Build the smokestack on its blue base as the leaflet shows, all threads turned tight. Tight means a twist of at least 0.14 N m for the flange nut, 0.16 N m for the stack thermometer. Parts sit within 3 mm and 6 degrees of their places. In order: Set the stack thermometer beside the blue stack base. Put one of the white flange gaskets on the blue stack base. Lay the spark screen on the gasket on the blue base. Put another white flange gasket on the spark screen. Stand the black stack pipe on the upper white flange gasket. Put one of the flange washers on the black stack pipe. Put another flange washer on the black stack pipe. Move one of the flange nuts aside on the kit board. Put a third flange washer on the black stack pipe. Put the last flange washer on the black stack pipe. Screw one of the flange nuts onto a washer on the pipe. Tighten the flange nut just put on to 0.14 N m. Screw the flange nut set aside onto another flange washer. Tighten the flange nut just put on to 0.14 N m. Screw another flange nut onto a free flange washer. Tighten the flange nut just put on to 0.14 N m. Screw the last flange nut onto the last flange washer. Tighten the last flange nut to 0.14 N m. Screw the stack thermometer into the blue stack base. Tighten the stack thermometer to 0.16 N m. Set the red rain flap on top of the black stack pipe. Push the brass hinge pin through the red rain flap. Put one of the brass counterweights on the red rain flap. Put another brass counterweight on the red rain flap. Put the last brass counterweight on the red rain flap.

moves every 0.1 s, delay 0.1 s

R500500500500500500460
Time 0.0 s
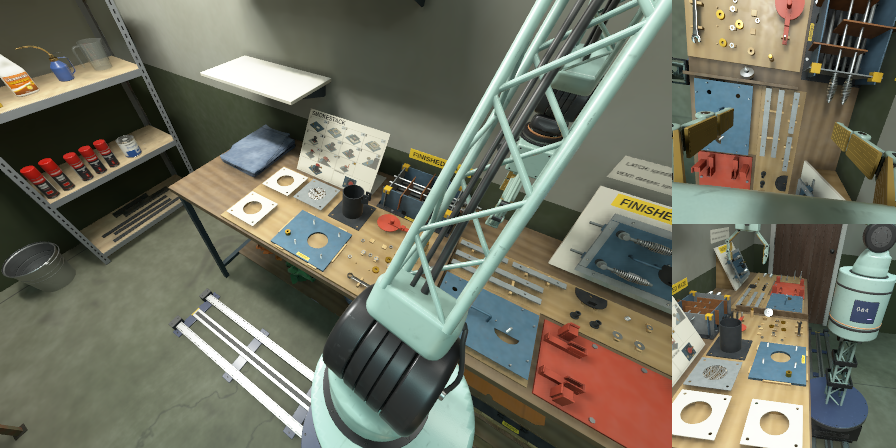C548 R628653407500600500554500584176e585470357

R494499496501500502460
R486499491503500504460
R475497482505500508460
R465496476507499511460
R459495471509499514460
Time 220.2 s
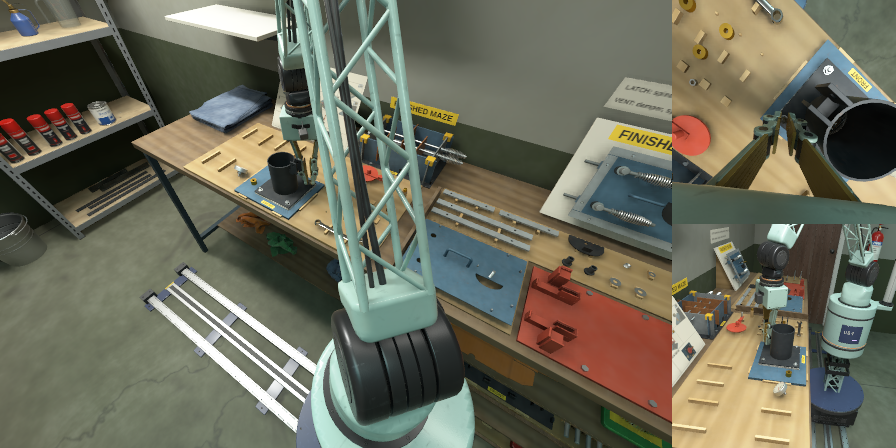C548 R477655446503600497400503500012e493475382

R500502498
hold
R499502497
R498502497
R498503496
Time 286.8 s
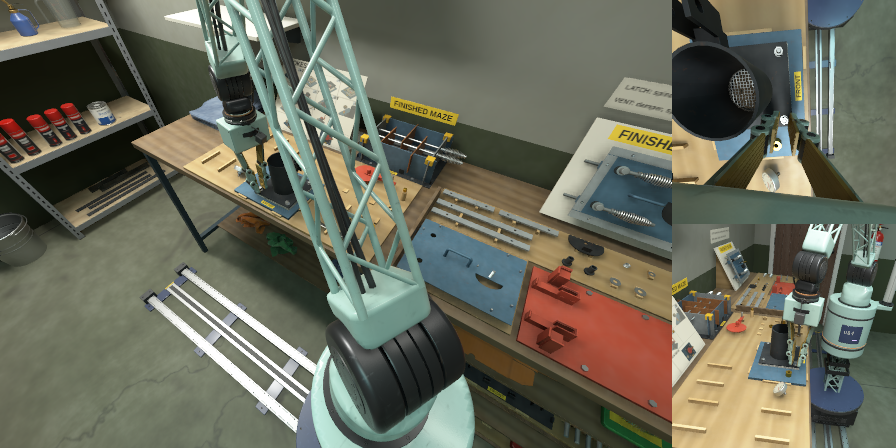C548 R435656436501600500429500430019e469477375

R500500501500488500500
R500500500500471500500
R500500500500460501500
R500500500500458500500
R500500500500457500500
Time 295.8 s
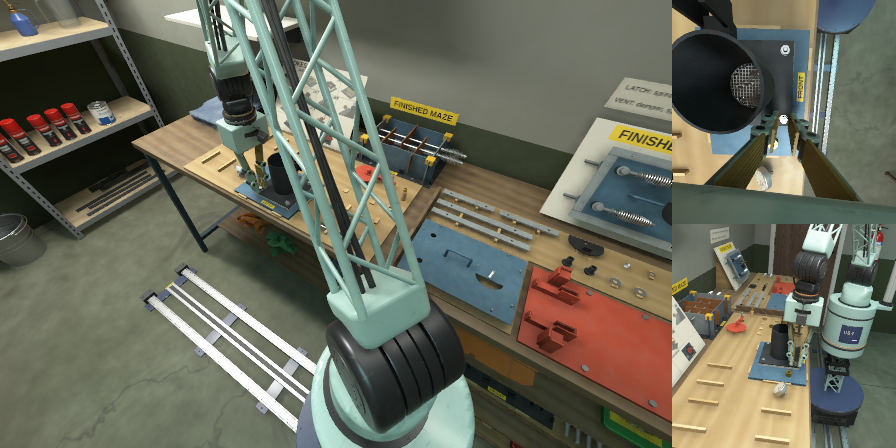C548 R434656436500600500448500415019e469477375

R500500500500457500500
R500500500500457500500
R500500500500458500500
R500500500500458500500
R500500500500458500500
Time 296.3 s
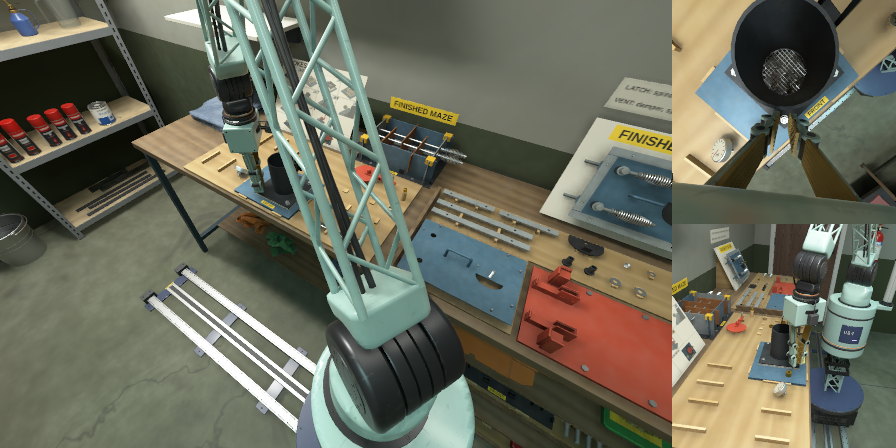C548 R434656436500600500523500403019e469477375

R500500500499458500500
R500500500499458500500
R500500500500458500500
R500500500500458500500
R500500500500458500500
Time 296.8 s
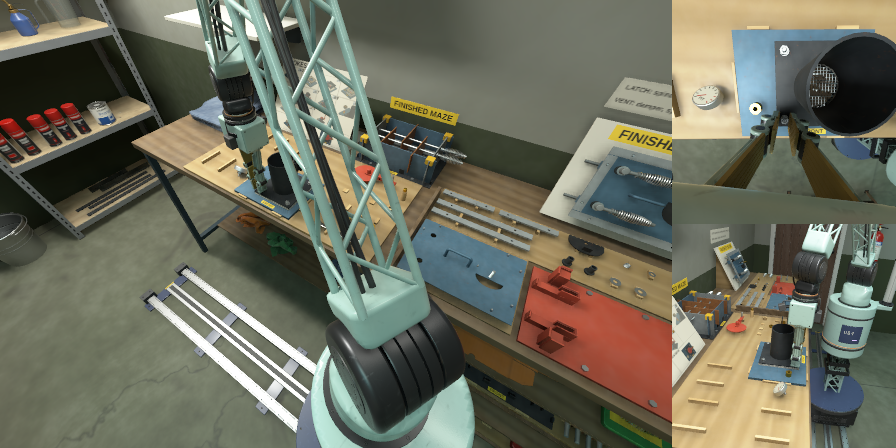C548 R434656436500600500584500446019e469477375

R500500500500458500500
R500500500500457500500
R500500500500457500500
R500500500500458500500
R500500500500458500500
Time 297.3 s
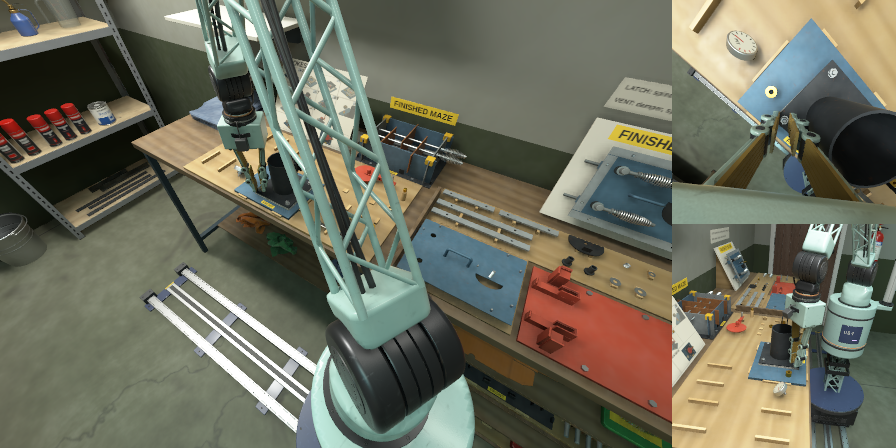C548 R434656436500600500598500521019e469477375

R500500500500458500500
R500500500500458500500
R500499500500458500500
R500500500500458500500
R500501500499458500500
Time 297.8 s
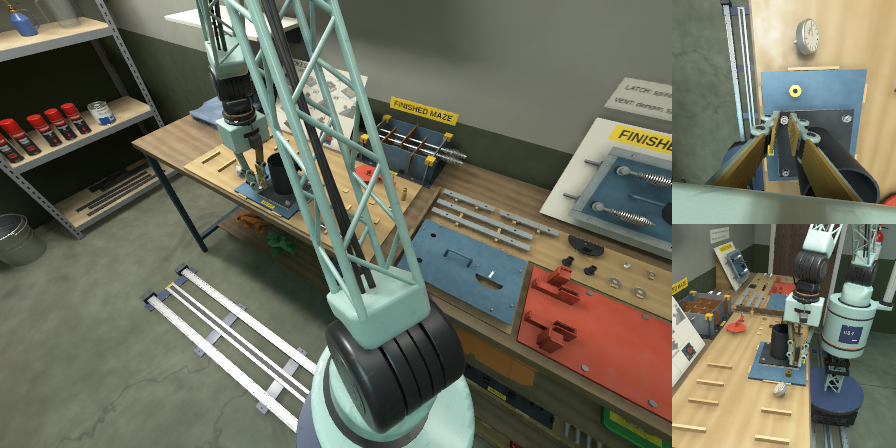C548 R434656437500600500555500583019e469477375

R500500500499458500500
R500500500500458500500
R500500500500458500500
R500500500500458500500
R500500500500458500500
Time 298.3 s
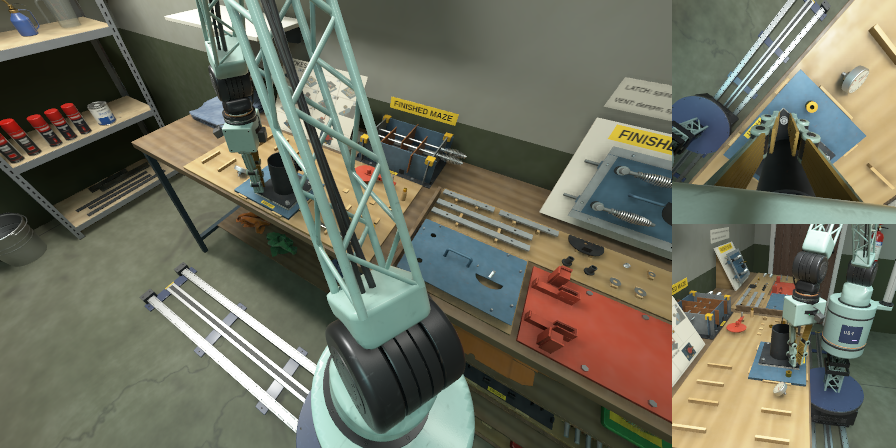C548 R434656437500600500482500598019e469477375

R500500499500457500500
R500500500500458500500
R500500500500458500500
R501500500500458500500
R500500500500458500500
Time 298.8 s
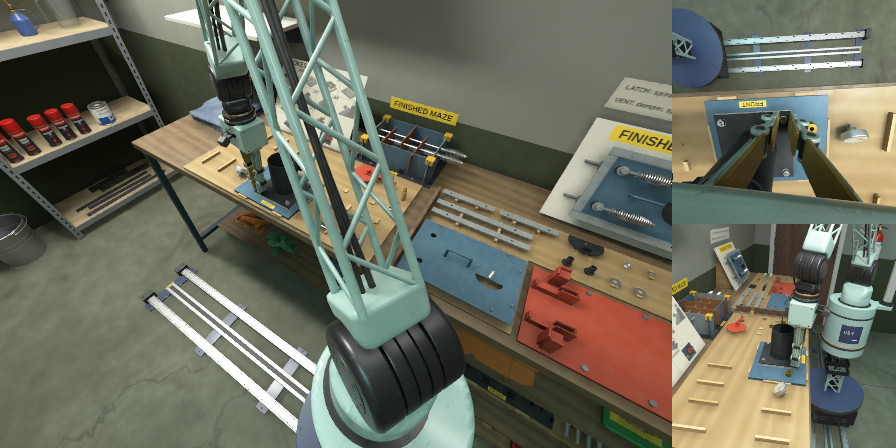C548 R434656436501600500418500557019e469477375

R500500500500471500500
hold
hold
R500500500500501500481
hold
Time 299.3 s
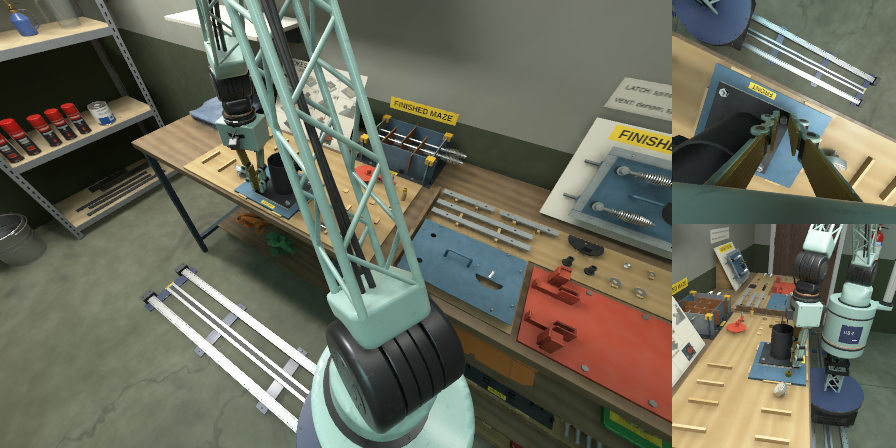C548 R434656436501600500404500527019e469477375

hold
hold
hold
hold
R500500501500501501500
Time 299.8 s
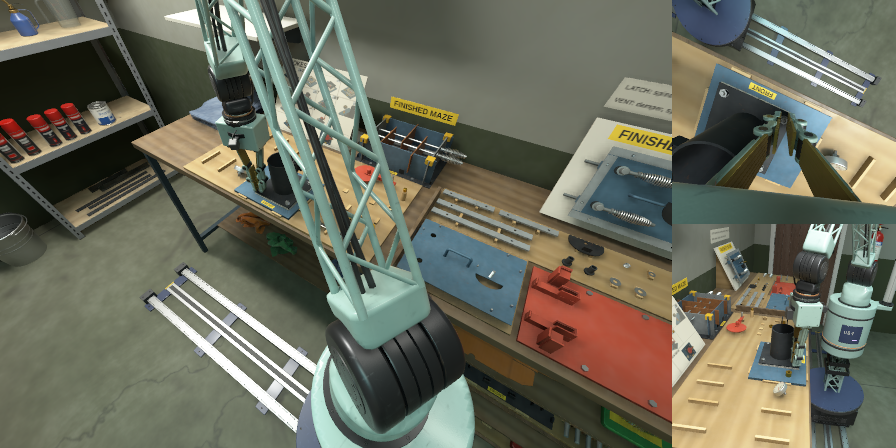C548 R434656436501600500404501528012e469477375

R500500501500513501500
R500500501500530500500
R499500500500540500500
R499500500500543500500
R500500500500543500500
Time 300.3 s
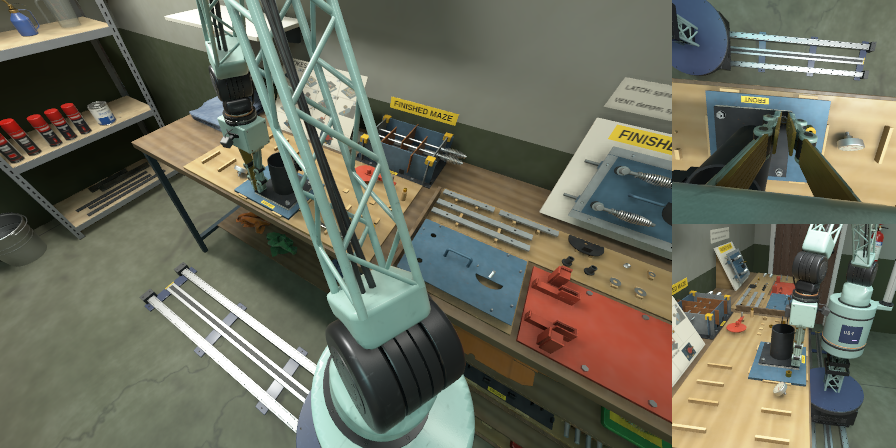C548 R434656436500600500430500571012e469477375

R500500500500542500500
R500500500500542500500
R500500500500542500500
R500500500500542500500
R500500500500543500500
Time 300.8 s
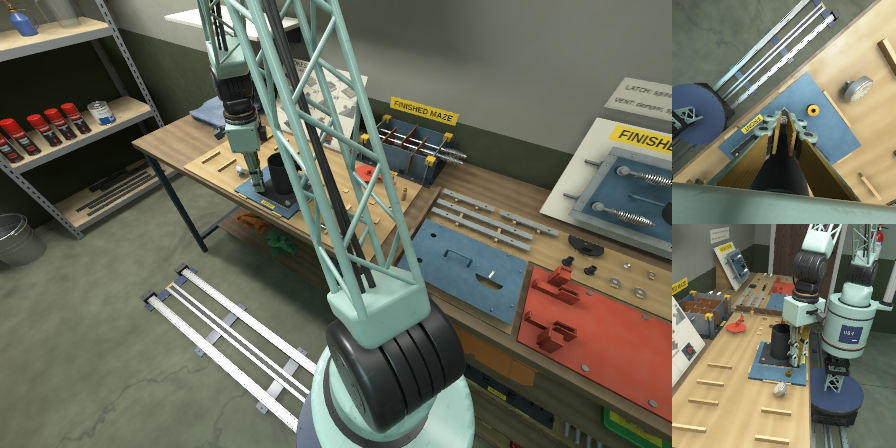C548 R435656436500600500499500600012e469477375

R500500500500543500500
R500500500500542500500
R500500500500542499500
R500500500500542499500
R500500500500542500500
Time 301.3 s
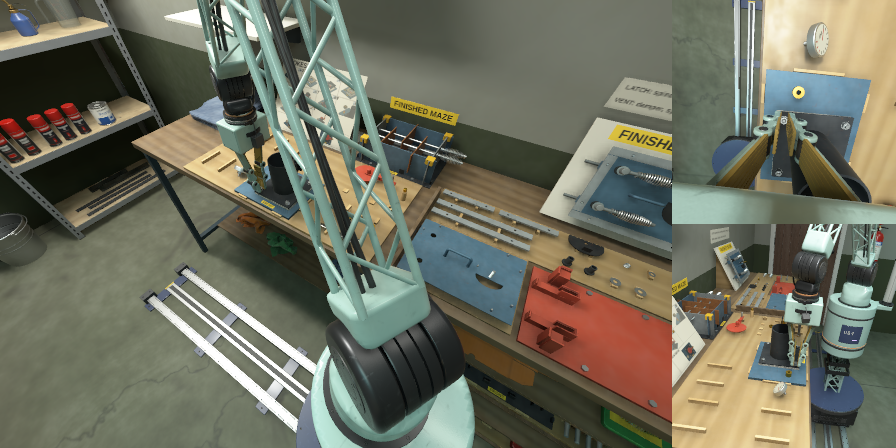C548 R435656437501600500570500572012e469477375

R500500500500542500500
R500500500500542500500
R500500500500542500500
R500500500500542500500
R499500500500542500500
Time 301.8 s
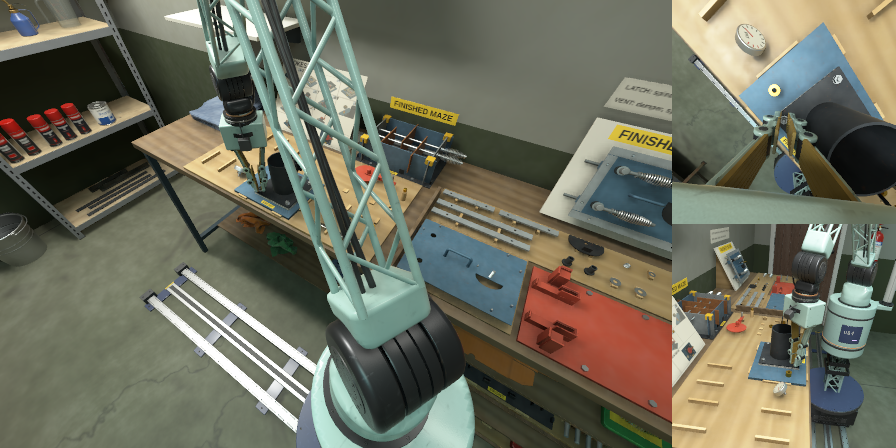C548 R435656437500600500600500503012e469477375

R499500500500543500500
R499500500500543500500
R500500500500542500500
R499500500500542500500
R499500500500542500500
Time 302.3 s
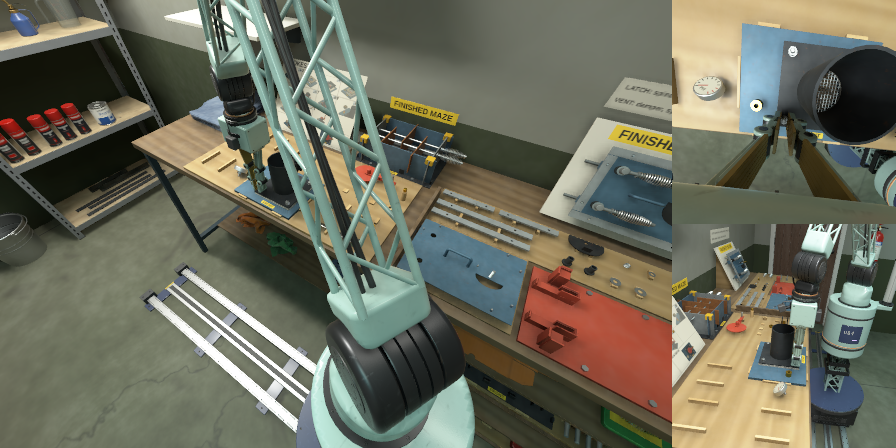C548 R435656437500600500578500438012e469477375

R499500500500542500500
R499500500500542500500
R499500500500542500500
R499500500500542500500
R499500500500542500500
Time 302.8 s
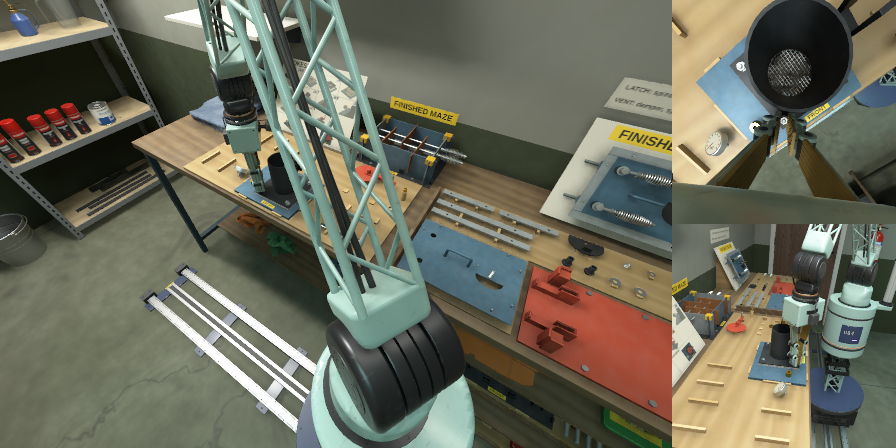C548 R435656436500600500505500400012e469477375

R499500500500542500500
R499500500500542500500
R499500500500542500500
R499500500500539500500
R499500500500525500500
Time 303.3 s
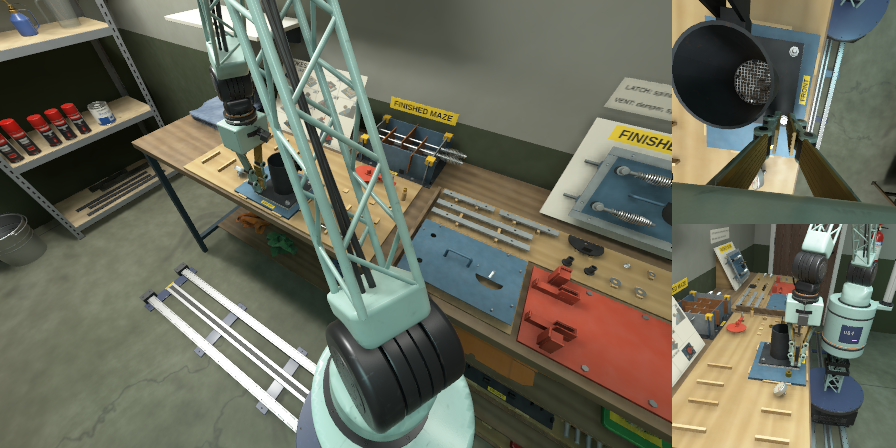C548 R435656436500600500435500424012e469477375

hold
hold
R499500500500500500500
hold
hold
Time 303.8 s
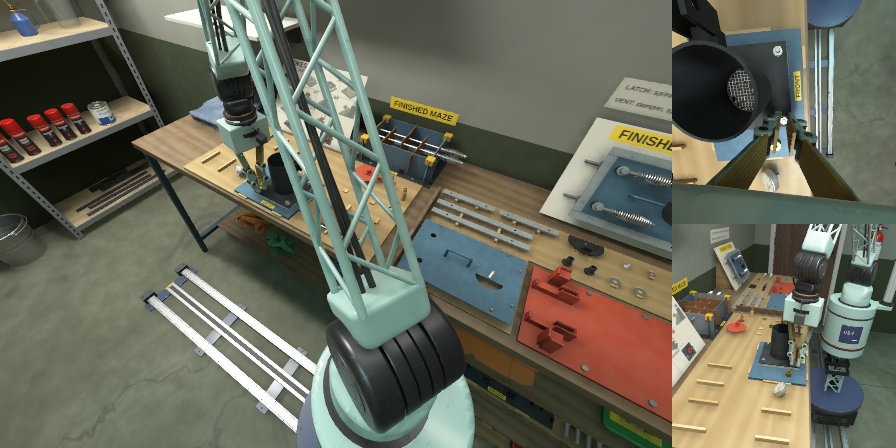C548 R435656436500600500428500430012e469477375

R499500500500499500510
R499500500500499500507
hold
hold
R500500500500497500500
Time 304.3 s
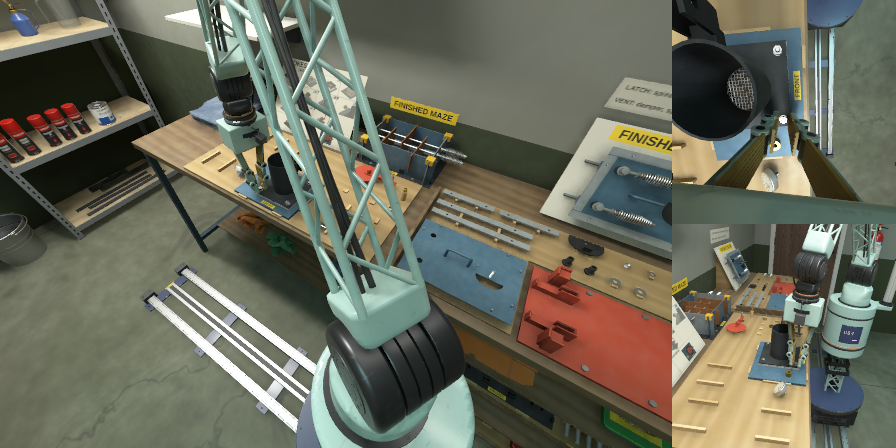C548 R434656436500600500429500430019e469477375

R500500500500483500500
R500500500500467500500
R500500500500459500500
R500500500500457500500
R500500500500457500500
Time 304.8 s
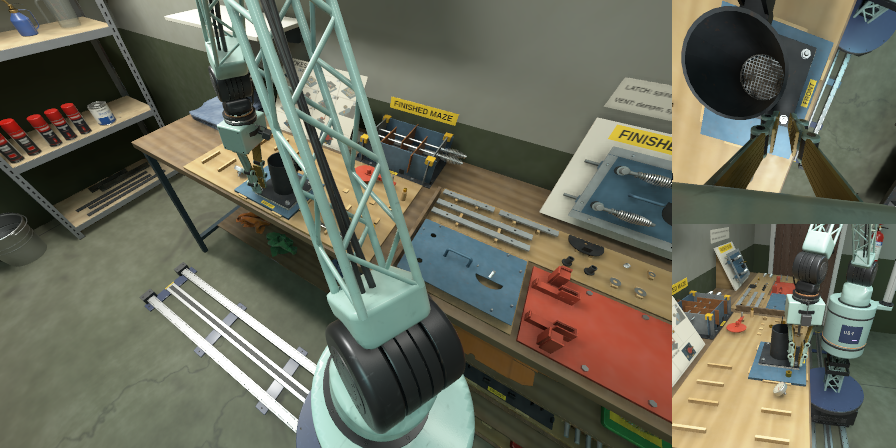C548 R434656436500600500476500403019e469477375

R500500500500458500500
R500500500500458500500
R500500500500458500500
R500500500500458500500
R500500500500458500500
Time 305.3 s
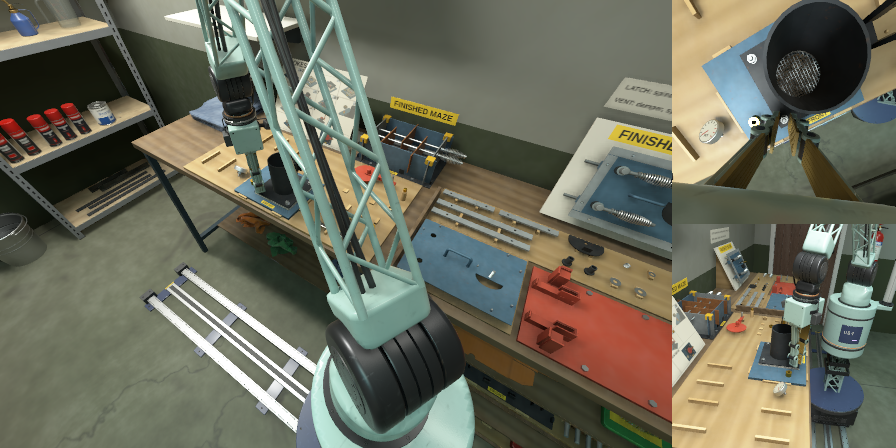C548 R434656436500600500551500414019e469477375

R500500500499458500500
R500500500499457500500
R500500501500458500500
R500500500500458500500
R500500500500458500500
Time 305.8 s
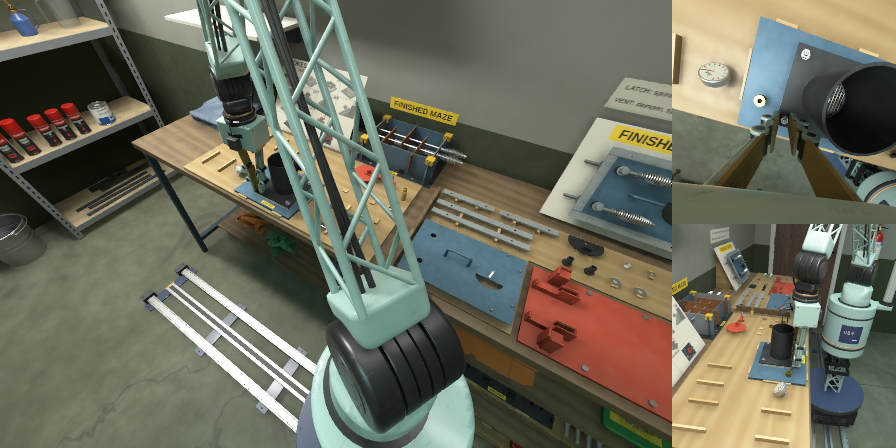C548 R434656437500600500597500474019e469477375

R500500500500458500500
R500500500500458500500
R500500500500458500500
R500500500500457500500
R500500500500457500500
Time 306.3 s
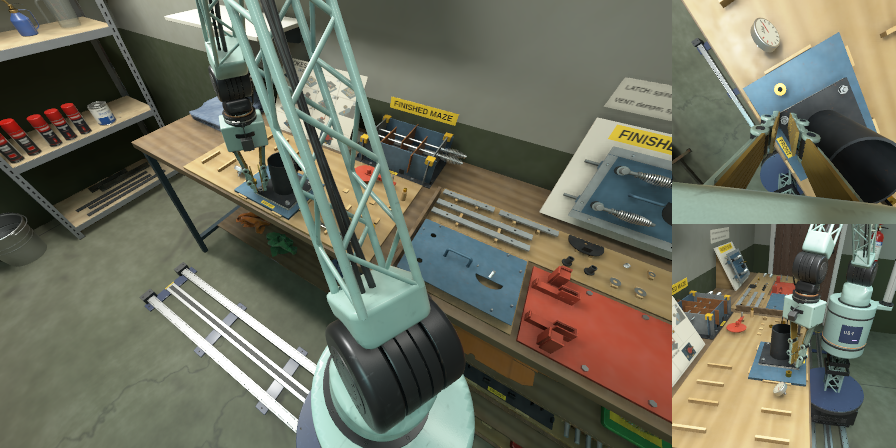C548 R434656436500600500587500549019e469477375

R500500500500458500500
R500500500500458500500
R500500500500458500500
R500500500500458500500
R500500500500458500500
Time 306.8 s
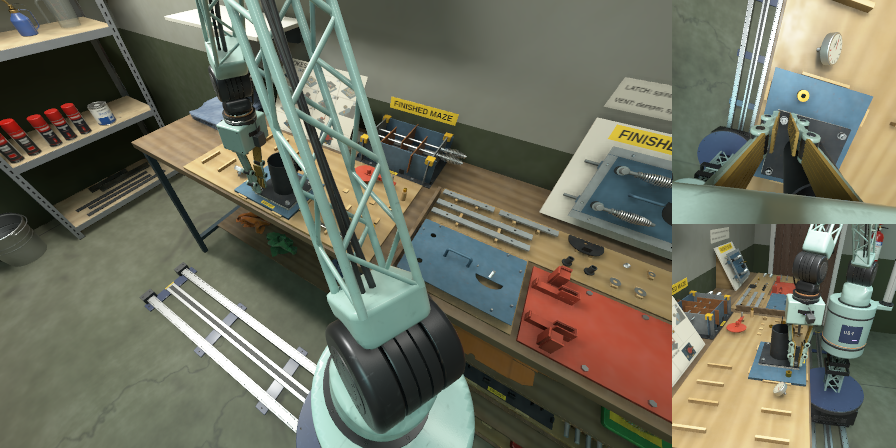C548 R434656437500600500528500596019e469477375

R500500500500458500500
R500500500500458500500
R500500500499458500500
R500500500499458500500
R500500500500458500500
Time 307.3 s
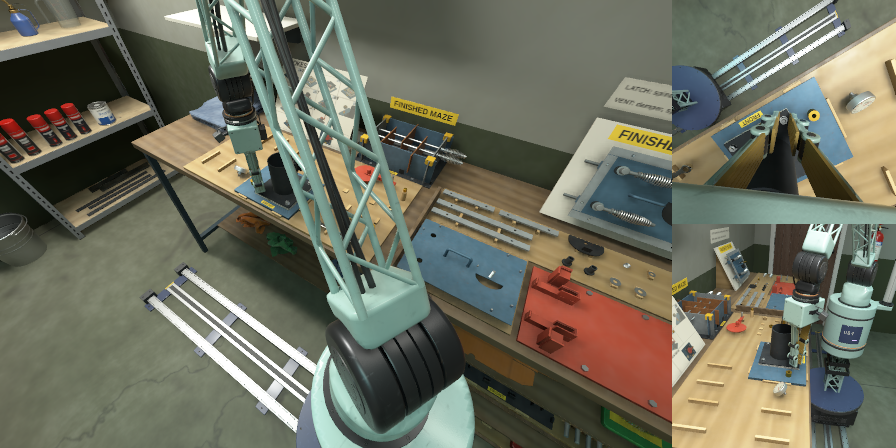C548 R434656437500600500453501588019e469477375

R500500500500458500500
R500500500500458500500
R500501500500458500500
R500500499500462500500
R500499500500478500500
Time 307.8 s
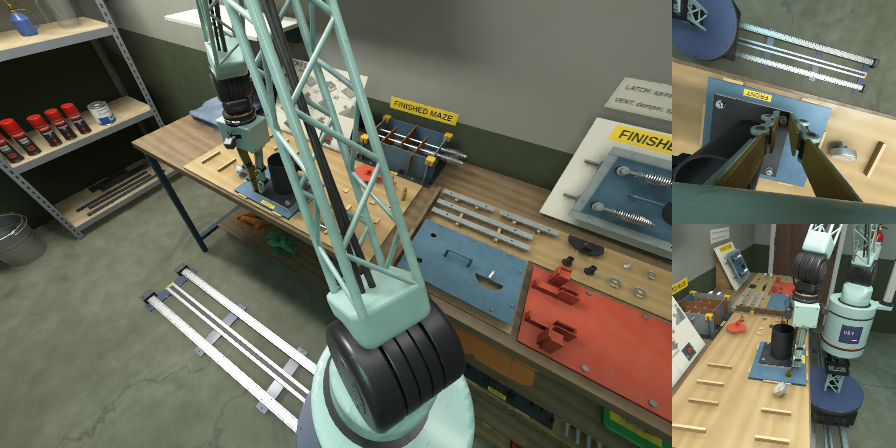C548 R434656436500600500408501538019e469477375

hold
hold
R501501500500500500481
hold
R500500500
hold
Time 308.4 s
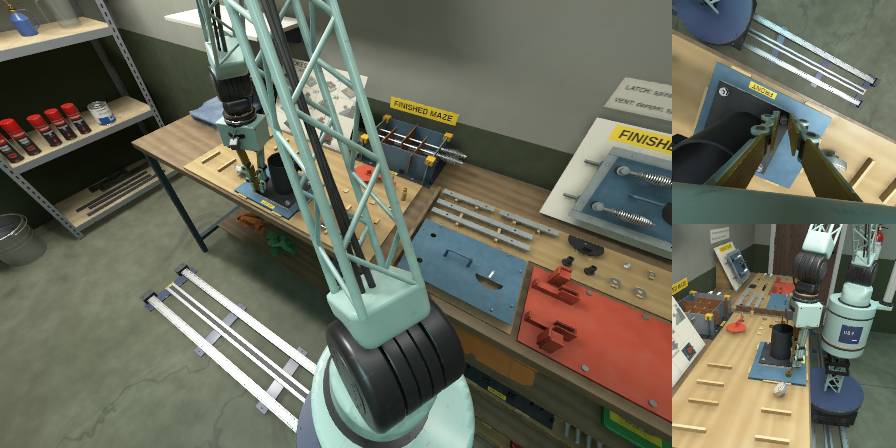C548 R435656437501600500403501526013e469477375

hold
hold
R500499500500506501500
R500499500500521501500
R499499500500535500500
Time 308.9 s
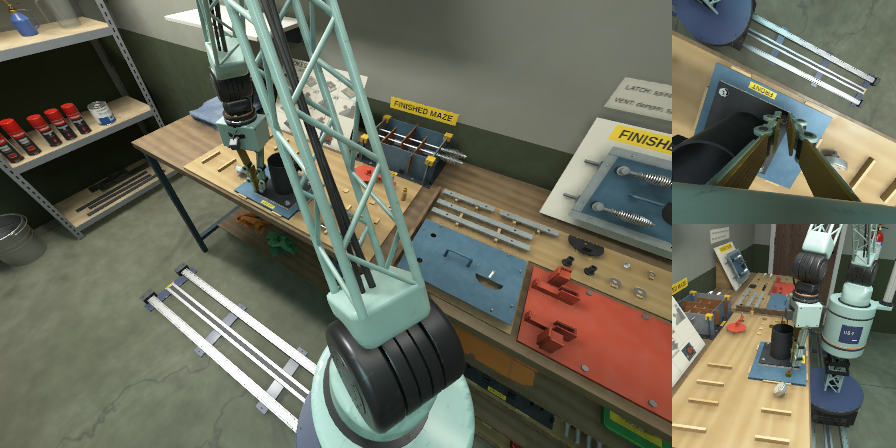C548 R435656437500600500405500533012e469477375

R499499500500541500500
R499499500500542500500
R499499500500542500500
R499499500500543500500
R499499500500543500500
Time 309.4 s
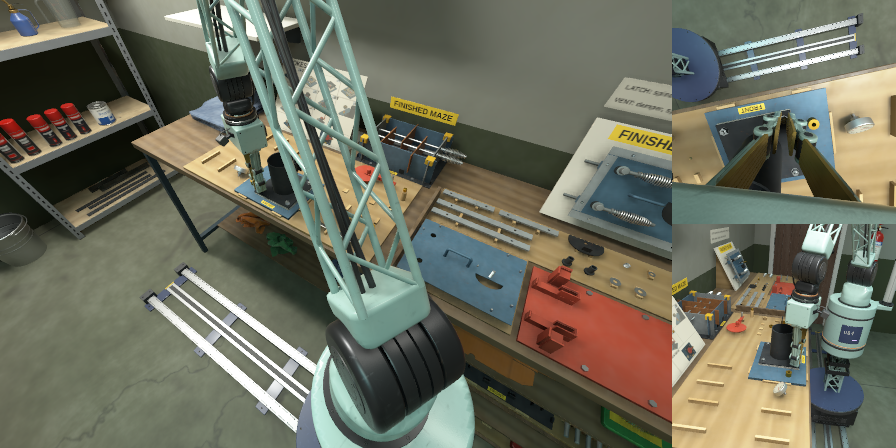C548 R435656436500600500453500588012e469477375

R499499500500542500500
R499499500500542500500
R499499500500543500500
R499499500500543500500
R499499500500542500500
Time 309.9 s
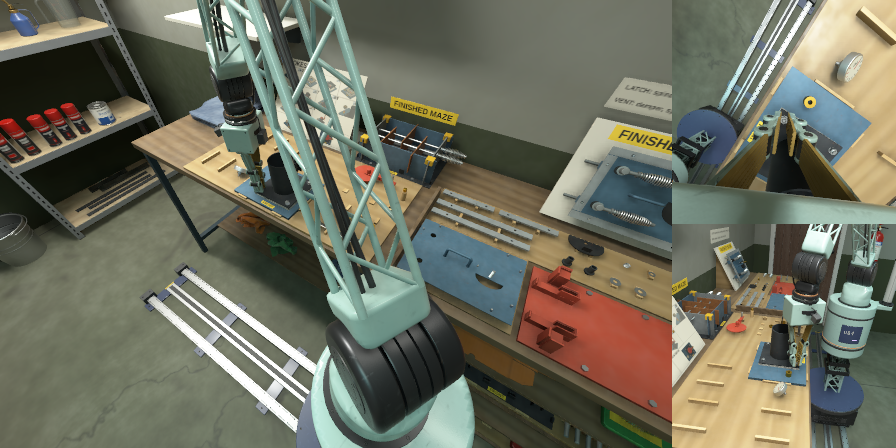C548 R435656436500600500528500596012e469477375

R499499500500542500500
R499499500500542500500
R499499500500542500500
R499499500500543500500
R499499500500543500500
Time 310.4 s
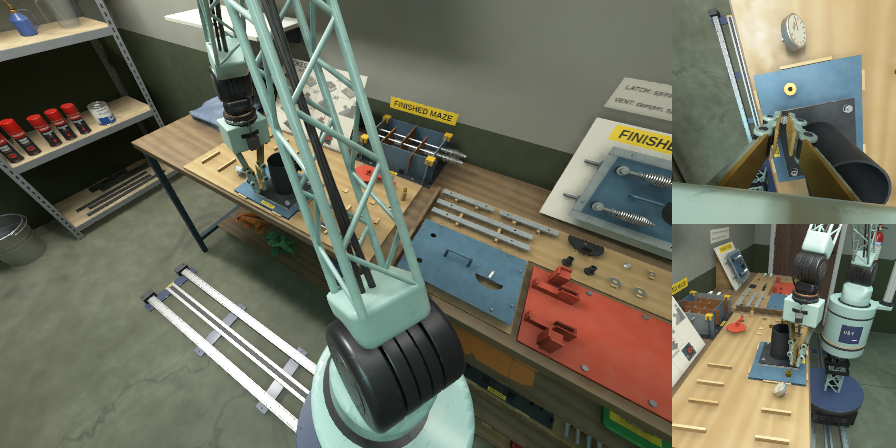C548 R435656436500600500583500556012e469477375

R499499500500542500500
R499499500500542500500
R499499500500542500500
R499499500500542500500
R500499500500543500500
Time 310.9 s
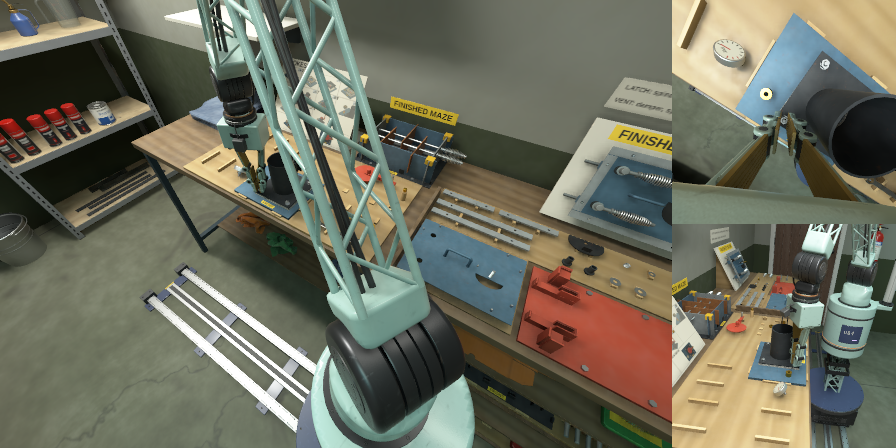C548 R435656436500600500597500475012e469477375

R500499500500543500500
R500499500500542500500
R499499500500542500500
R500499500500542500500
R500499500500542500500
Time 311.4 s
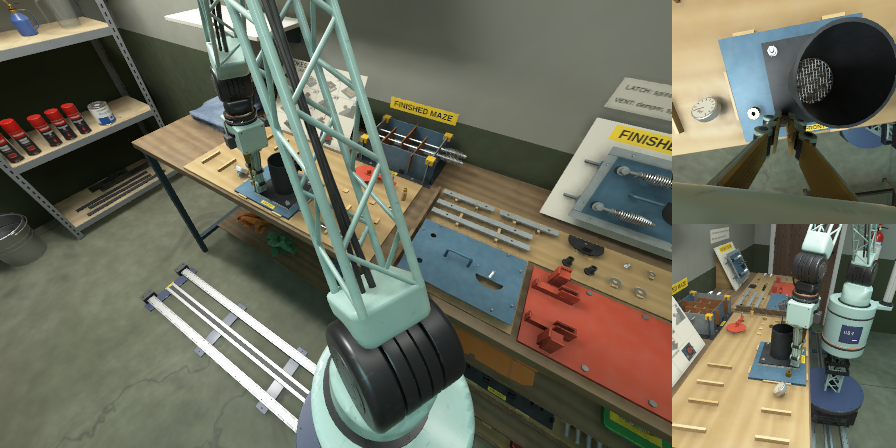C548 R434656436500600500551500414012e469477375

R500499500500542499500
R500499500500542499500
R500499500500542500500
R500499500500543501500
R500499500500543500500
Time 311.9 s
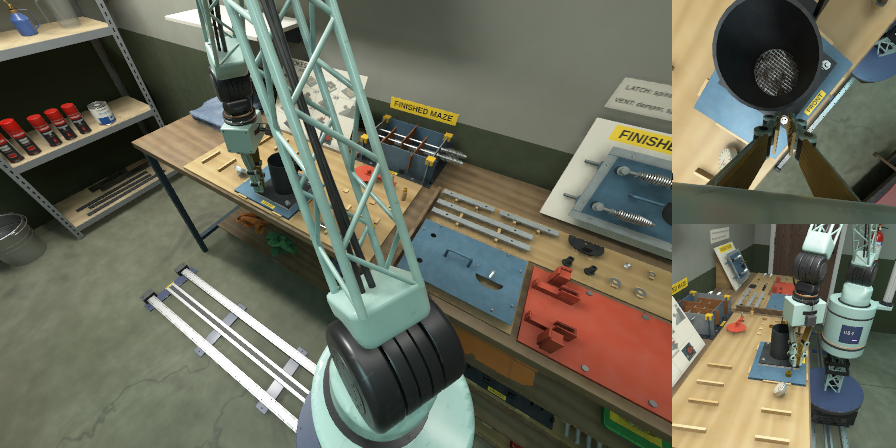C548 R435656436500600500484500401012e469477375

R500499500500542499500
R500499500500534500500
R500499500500518500500
hold
hold
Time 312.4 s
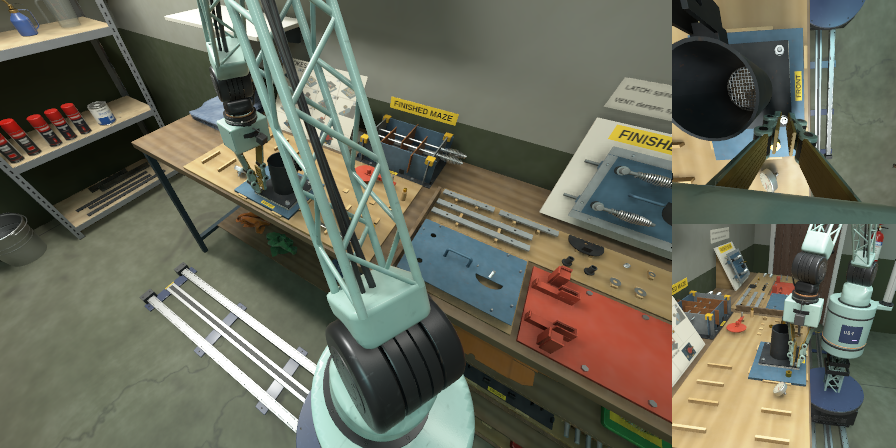C548 R435656437500600500429500429012e469477375

R500499500500500500510
R500499500500500500507
hold
hold
R500501500500498500500
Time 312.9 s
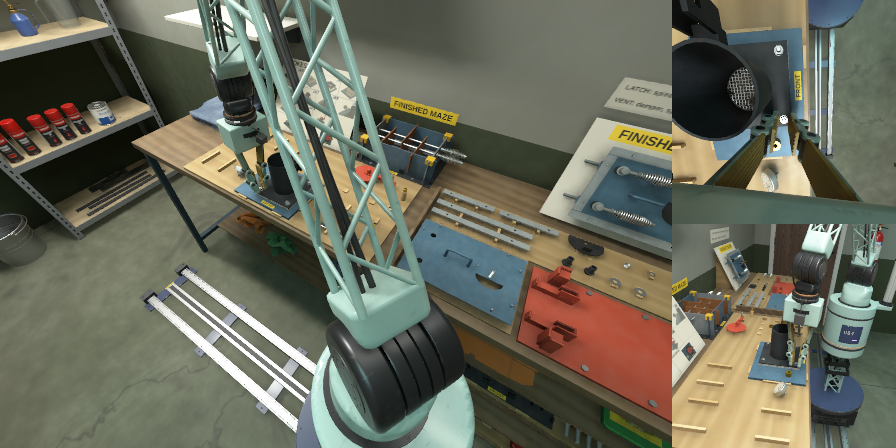C548 R434656437500600500429500429019e469477375

R500501500500485500500
R500500500500469500500
R500500499500459500500
R500500500500457500500
R500500500500458500500
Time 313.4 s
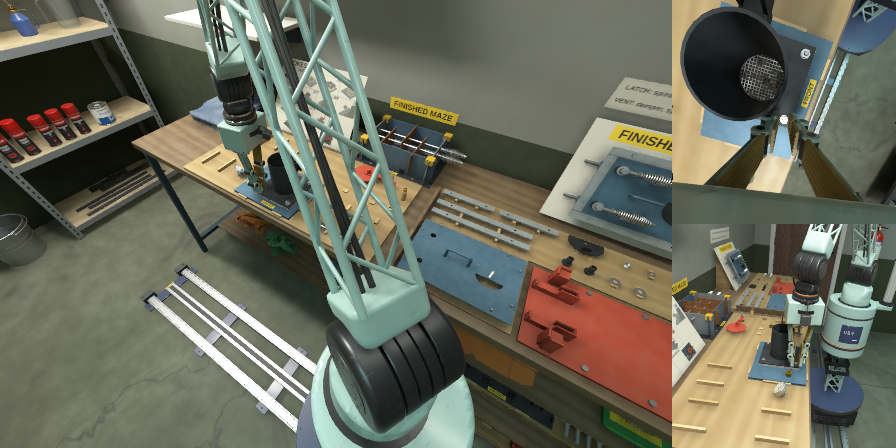C548 R435656436500600500475500403019e469477375

R500500500500458500500
R500500500500458500500
R500500500500458500500
R500500500500457500500
R500500500500457500500
